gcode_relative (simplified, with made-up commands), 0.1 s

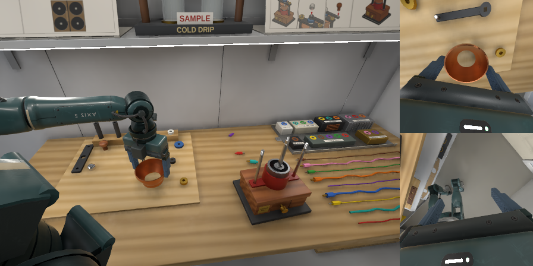R 290 -298 1080, 0 0 -100, 0 -100 0, 110. L 352 403 838, -1 0 -100, 29 -96 0, 95. Base. Head 35 35. Camera 101 50 1259, 67 46 -58, 57 -82 0

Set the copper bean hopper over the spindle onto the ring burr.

T2 G91 G1 X8.0 Y-14.8 Z15.8 A0.0 B0.0 C0.0 S85.4
